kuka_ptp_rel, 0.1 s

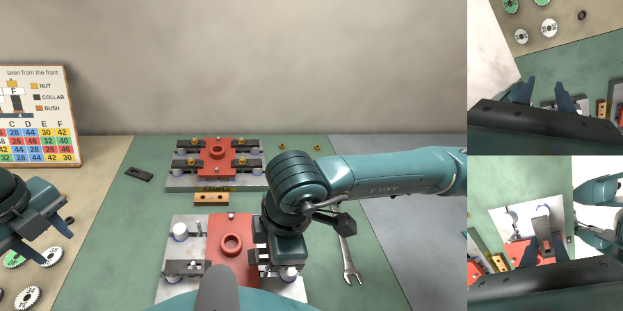R joints 72 34 -86 133 -105 95 8, 289 -88 983, 0 0 -100, -100 1 0, 28. L joints 78 81 -84 134 -96 87 -68, 316 308 1011, 0 0 -100, 86 -50 0, 41. Torso joints 474. Base. Camera 113 -4 1407, 72 -4 -69, -5 -100 0

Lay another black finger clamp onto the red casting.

R: PTP_REL {A1 -0.01, A2 0.07, A3 0.01, A4 0.10, A5 -0.01, A6 -0.01, A7 0.03}
R: GRIP(15.3)
L: PTP_REL {A1 0.03, A2 -0.05, A3 0.02, A4 0.07, A5 0.00, A6 0.06, A7 0.11}
SET_base({forward 0.6, left 0.6, turn_left -0.57})
